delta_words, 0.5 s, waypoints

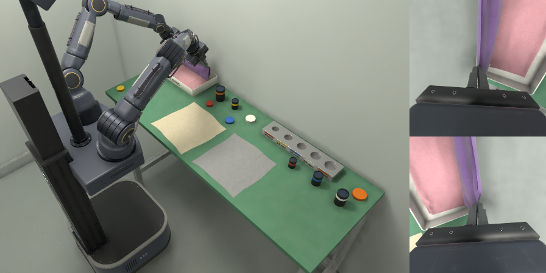R -22 1038 1521, 37 86 35, 63 -51 59, 3. L -157 1040 1667, 37 86 35, -63 51 -59, 2. Base. Camera 2002, -2 72 70, 100 2 0

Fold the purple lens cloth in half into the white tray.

R left 21 down 19 near 18 tipnear 2 tipleft 2 open 2 L left 21 down 18 near 18 tipnear 2 tipleft 2 open 3 B500500500
